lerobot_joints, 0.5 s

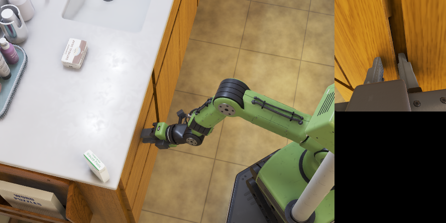R joints -35 73 8 95 -3 -42 -103, 459 399 582, 58 58 -57, 40 40 82, 29. Torso joints 10. Camera -248 663 2283, 39 -20 -90, -51 -86 -3
{"j1.pos": -34.6, "j2.pos": 72.7, "j3.pos": 8.2, "j4.pos": 94.7, "j5.pos": -2.7, "j6.pos": -42.1, "j7.pos": -102.7, "grip.pos": 31, "t1.pos": 10.0}

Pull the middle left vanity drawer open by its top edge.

{"j1.pos": -34.6, "j2.pos": 73.7, "j3.pos": 7.8, "j4.pos": 94.7, "j5.pos": -3.1, "j6.pos": -42.6, "j7.pos": -103.0, "grip.pos": 31, "t1.pos": 9.8}
